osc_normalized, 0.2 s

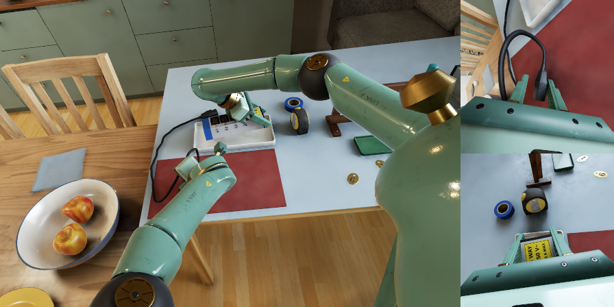R 559 -449 68, -51 -50 -70, -70 72 0, 50. L 635 -169 29, 68 -18 -72, -72 2 -69, 36. Camera 249 94 615, 43 -51 -75, -82 -56 -10

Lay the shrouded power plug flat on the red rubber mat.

[0.000, 0.000, 0.000, 0.000, 0.000, 0.000, 0.29, 0.000, 0.002, 0.006, 0.000, 0.000, 0.000, 0.34]
